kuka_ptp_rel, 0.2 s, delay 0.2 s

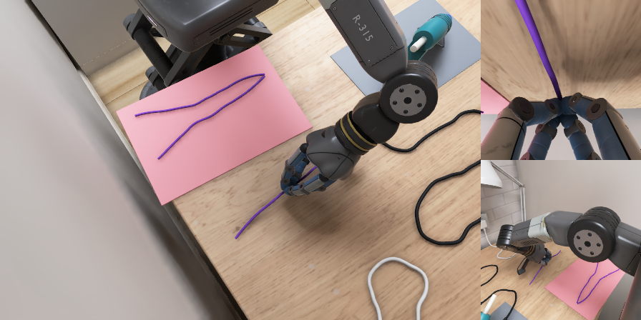R joints -96 66 48 -42 78 69, 117 514 918, 66 -5 -75, 59 66 47, 0, tips 0 -5 121, 6 0 122, 0 4 124, -5 0 125. Torso joints 224. Camera 271 598 1515, -18 -26 -95, -82 57 0

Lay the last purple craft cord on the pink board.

PTP_REL {A1 -0.03, A2 -0.12, A3 0.14, A4 0.00, A5 -0.01, A6 0.04}
